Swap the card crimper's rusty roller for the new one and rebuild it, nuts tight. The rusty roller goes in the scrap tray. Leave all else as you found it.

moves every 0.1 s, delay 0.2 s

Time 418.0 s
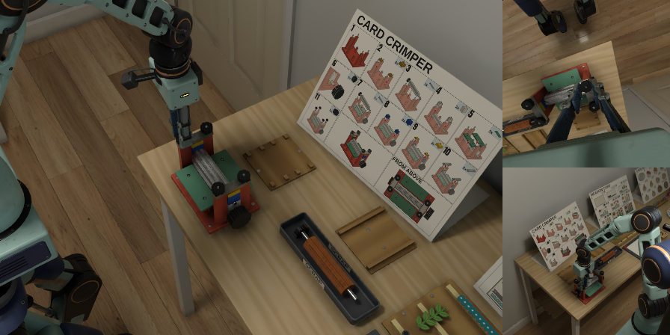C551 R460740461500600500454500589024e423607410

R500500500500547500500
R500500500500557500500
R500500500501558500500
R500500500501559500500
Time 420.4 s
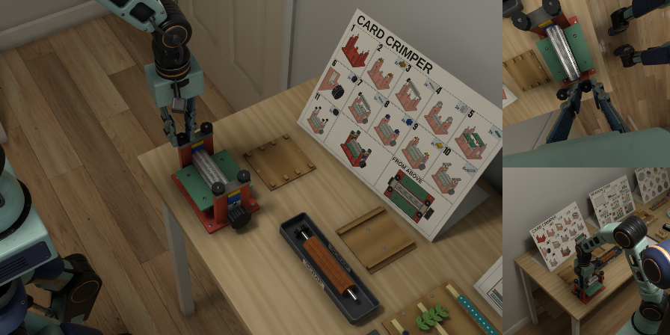C551 R460740460499600500406500467024e406605433

hold
hold
R500500500500500500500
hold
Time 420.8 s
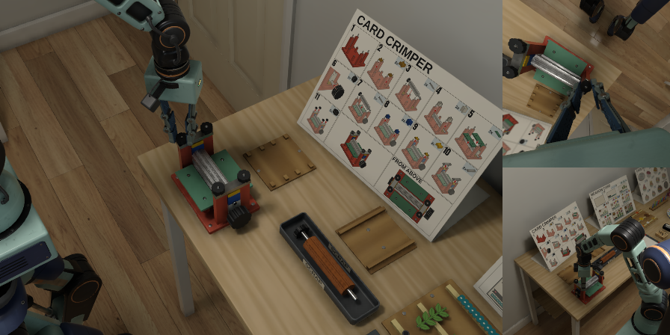C551 R460740460500600500402500519024e404606436

hold
R500500500500500500510
R500500500500500500509
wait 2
R500500500500496500500
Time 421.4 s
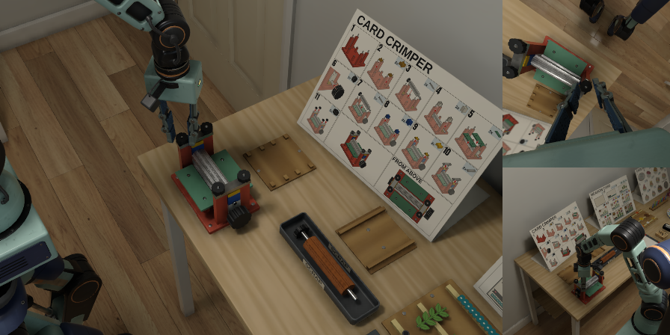C551 R460740460500600500402500519033e404606436

R500500500500477500500
R500500500500456500500
R500500500500447499500
R500500500500446499500
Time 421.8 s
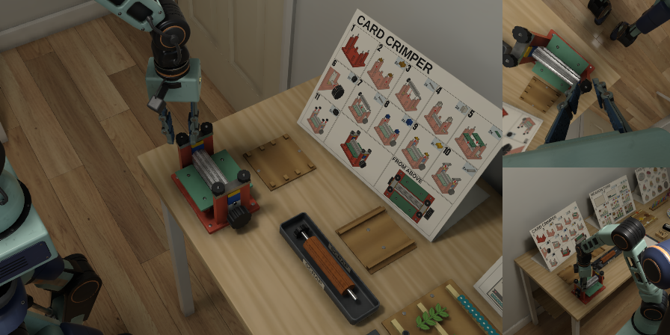C551 R460740460500600500400500494033e405606435

R500500500499446500500
R500499500499446500500
R500500500500446500500
R500500499500446500500
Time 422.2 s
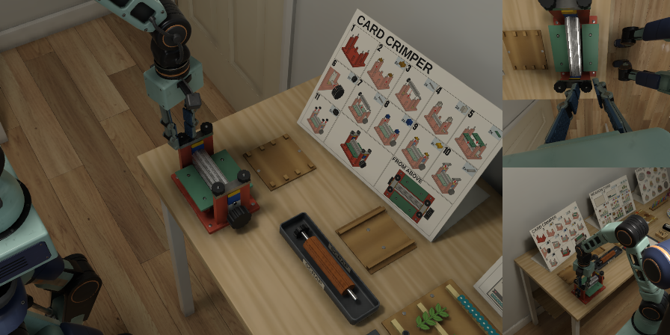C551 R460740460500600500437500422033e408605431

R500500500500446499500
R500500500500446499500
R500500500499447500500
R500500500499445500500
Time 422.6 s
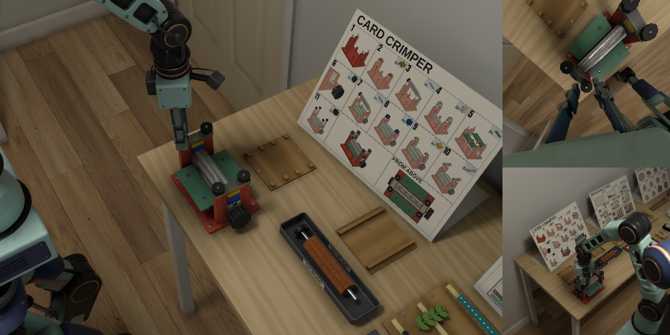C551 R460740460500600500516500401033e410605427

R500500500500446500500
R500500500500445500500
R500500500500446500500
R500500500499446500500
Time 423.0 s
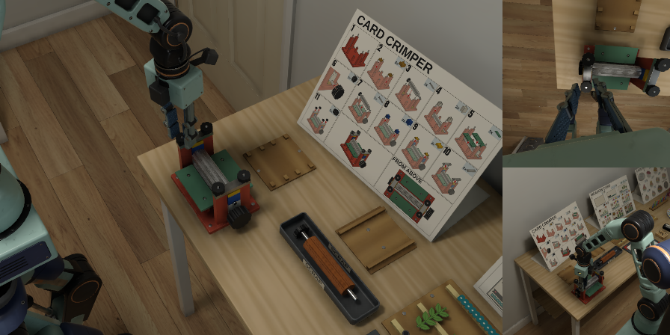C551 R460740460500600500584500445033e413605424

R500500499499446499500
R500500500500445499500
R500500500500446500500
R500500500499445500500
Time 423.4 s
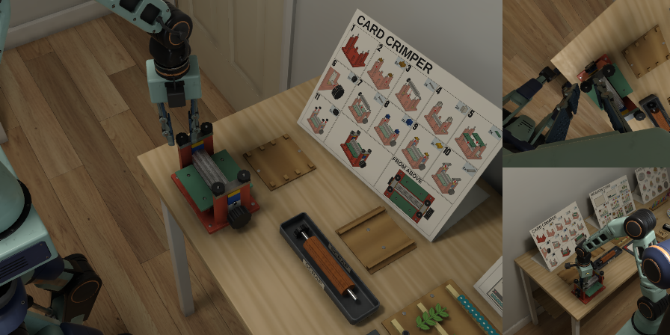C551 R460740460500600500597500525033e415605420

R501500500499445500500
R500500500500446500500
R500501500500445500500
R500501499500450500467
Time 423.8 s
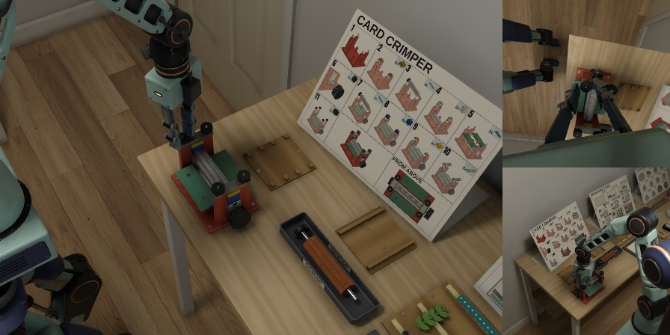C551 R460740461500600499546500589033e418606417

R500500500500468500500
hold
R500500499500499500500
hold
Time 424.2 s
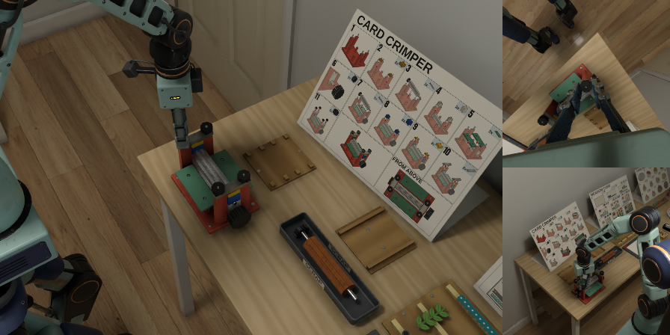C551 R460740461500600500489500599024e421607413

hold
hold
hold
R500500500500522500500
R500500500500543500500
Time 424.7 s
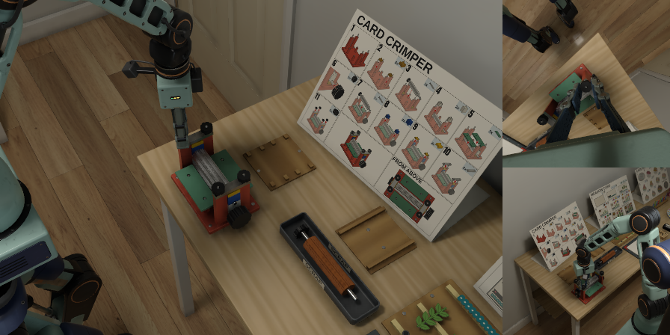C551 R460740461500600500489500599024e421607413

R500500500501551500500
R500500500501551500500
R500500500501551500500
R500500500501551500500
